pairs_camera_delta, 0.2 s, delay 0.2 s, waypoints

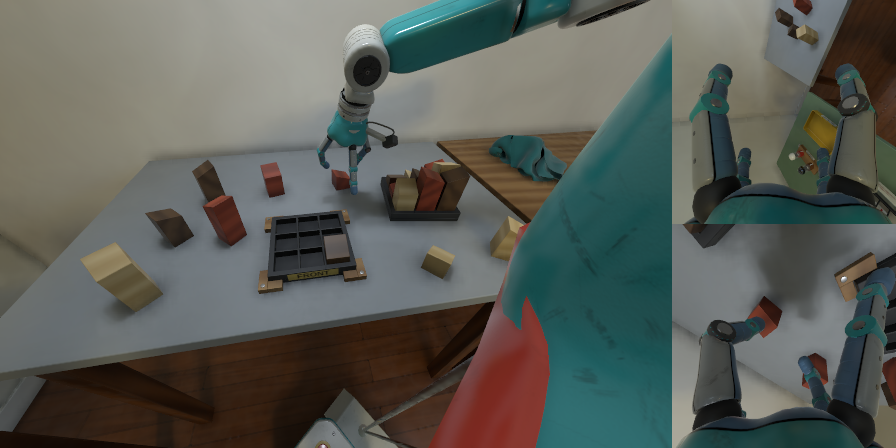R 12 -144 525, -15 50 85, -95 16 -26, 56, tips 0 -36 123, 93 0 111, 0 34 123, -97 0 108. L -416 134 -205, -9 -20 98, 92 36 15, 126, tips 0 73 123, 73 0 123, 0 -73 123, -73 0 123. Base. Head -46 43. Camera 352, 0 -73 -68

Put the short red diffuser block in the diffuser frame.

R: position x=+4 y=-22 z=+43 rotation rx=-12.6 ry=+3.7 rz=-6.7 grip=+1 thumb thumb_x=+0 thumb_y=+1 thumb_z=+0 index index_x=+2 index_y=+0 index_z=-2 middle middle_x=+0 middle_y=+1 middle_z=+0 ring ring_x=+1 ring_y=+0 ring_z=+0 | L: position x=-1 y=+1 z=+0 rotation rx=+0.0 ry=-0.4 rz=-0.3 | base forward=+0 left=+0 turn_left=+0.0 | head pan=+0.5 tilt=+0.3
